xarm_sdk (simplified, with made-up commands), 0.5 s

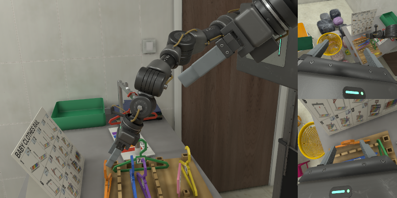R 702 26 1015, 53 -13 -84, -23 -97 0, 74. L 591 451 1379, 59 -49 -64, -64 -77 0, 110. Base. Camera 784 865 1472, -24 -92 -30, -97 26 -3
right.set_servo_cartesian([701.8, 25.7, 1014.5, 179.7, -32.9, -12.9])
right.set_gripper_position(572)
left.set_servo_cartesian([591.3, 450.9, 1378.9, 179.6, -50.0, -39.8])
left.set_gripper_position(850)
base.move(0.0, 0.0, 0.0)

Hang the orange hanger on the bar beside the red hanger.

right.set_servo_cartesian([722.7, 22.5, 984.3, 180.0, -33.1, -12.8])
left.set_servo_cartesian([591.6, 450.9, 1378.8, 179.7, -50.0, -39.8])
